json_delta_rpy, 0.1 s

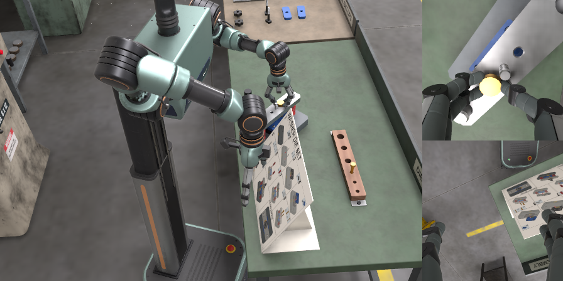R 396 -334 1360, 0 1 -100, 0 100 1, 126, tips 0 -75 146, 12 74 147, -12 74 147. L 323 337 1063, 6 1 -100, -98 -19 -6, 19, tips 0 18 144, 12 -18 146, -12 -19 146. Base. Camera 634 -1165 2358, -27 66 -70, 95 32 -7

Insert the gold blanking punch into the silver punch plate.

{"left": {"grip": 0.03}}
